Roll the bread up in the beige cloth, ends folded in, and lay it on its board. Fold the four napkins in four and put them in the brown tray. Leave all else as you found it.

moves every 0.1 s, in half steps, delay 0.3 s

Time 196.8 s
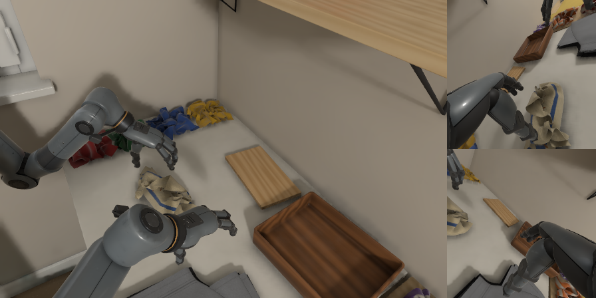C540 R492642346513598512572483567096t518487622i529605624m506607624r482607621e444579239 L455650415508600502400508502089t517506623i528401625m506401625r483401621e358659413

L502508496498472501500t500502500i500497500m500497500r500497500e498498511
L500508497498472501500e503500500
L502506496498472501500t500503499i500498499m500497499r500498500
L501504494498472501500e510500493
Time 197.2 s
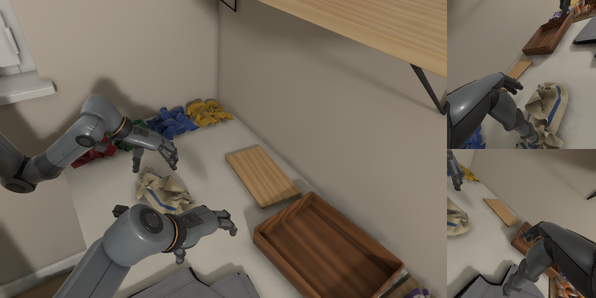C540 R492642346513598512572482567096t518487622i529605624m506607624r482607621e444579239 L455651413507600503402507481094t517509623i529398625m506398625r482398621e358660411

L501508494500472500500t500503500i500496499m500497500r500497500
L500514497500472500500r500498500e505500504
L500522497498474501500e502500506
L500528497498476504500e500500497
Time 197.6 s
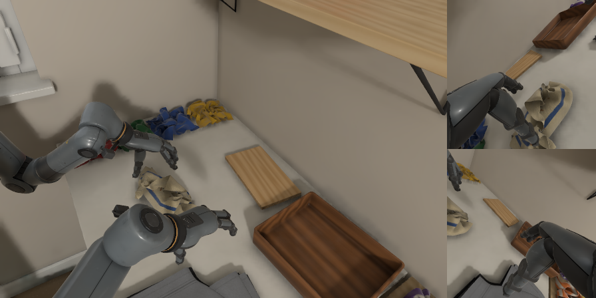C540 R492642346513598512572482567096t518487622i529605624m506607624r482607621e444579239 L455653412505600503409506460096t516511622i529399625m506395624r482395621e359660410

L500536497498482504500
L499542498498490501500
L498544501
L500544500500498500500
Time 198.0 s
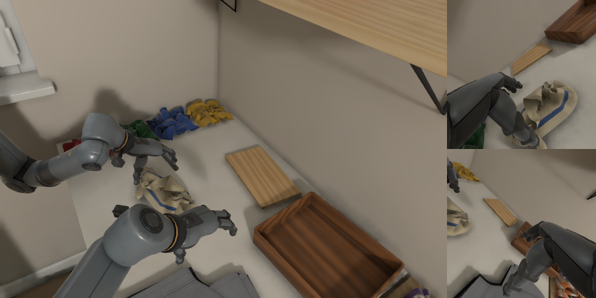C540 R492642346513598512572482567096t518487622i529605624m506607624r482607621e444579239 L455657412504600503419505442096t516513621i529394624m506393625r482393621e360660410

L500534500
L500518500
hold
hold
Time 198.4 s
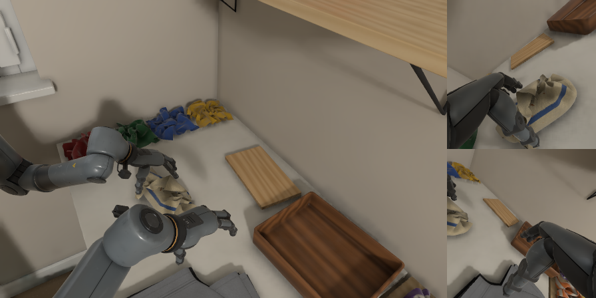C540 R492642346513598512572483567096t518487622i529605624m506607624r482607621e444579239 L455667412503600503422504438096t516513621i529394624m506393625r482393621e356660408

hold
hold
hold
hold
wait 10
